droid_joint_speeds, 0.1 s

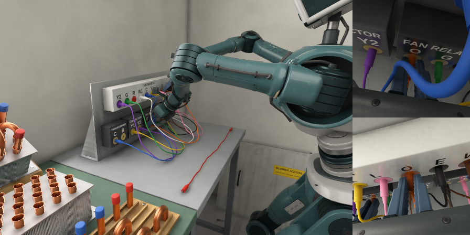R joints 116 25 -117 91 -112 56 -103, 633 -108 1065, 70 1 -71, 1 -100 0, 10. L joints 100 9 -121 81 -126 54 -87, 633 24 934, 70 0 -71, -1 -100 -1, 11. Torso joints 393. Base. Camera 118 815 1253, 42 -86 -30, -89 -45 2

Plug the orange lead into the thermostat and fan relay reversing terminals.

[0.00, 0.00, 0.00, 0.00, 0.00, 0.00, 0.00, 1.00, 0.00, 0.00, 0.00, 0.00, 0.00, 0.00, 0.00, 1.00, 0.000, 0.000, 0.000, 0.00]
